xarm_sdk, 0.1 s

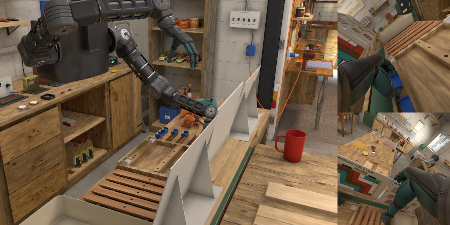R 592 9 590, 0 0 -100, 100 0 0, 96, tips 15 -12 123, 21 106 124, 4 106 125, -13 107 122. L 570 229 83, 2 -10 -100, -21 97 -10, 42, tips 13 -18 124, 24 -74 125, 6 -75 125, -10 -43 56. Base. Camera 1283 -1053 866, -54 76 -35, 81 58 2
right.set_servo_cartesian([592.0, 9.3, 590.3, -180.0, 0.0, 90.0])
right.set_gripper_position(850)
right.move_thumb(14.9, -12.0, 123.1)
right.move_index(21.1, 105.6, 124.2)
right.move_middle(3.9, 106.3, 125.3)
right.move_ring(-12.5, 106.7, 121.6)
left.set_servo_cartesian([570.5, 229.0, 82.9, -174.3, 0.0, -167.5])
left.set_gripper_position(370)
left.move_thumb(13.4, -17.7, 124.2)
left.move_index(23.7, -74.2, 125.2)
left.move_middle(5.8, -74.7, 125.0)
left.move_ring(-10.0, -43.0, 55.8)
base.move(0.0, 0.0, 0.0)

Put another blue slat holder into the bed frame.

left.set_servo_cartesian([571.3, 228.6, 81.8, -174.3, 0.0, -169.0])
left.set_gripper_position(241)
left.move_thumb(14.7, -38.7, 119.4)
left.move_index(22.8, -64.0, 123.3)
left.move_middle(5.5, -64.1, 122.1)
left.move_ring(-10.0, -43.1, 55.9)
base.move(0.0, -0.1, 0.0)
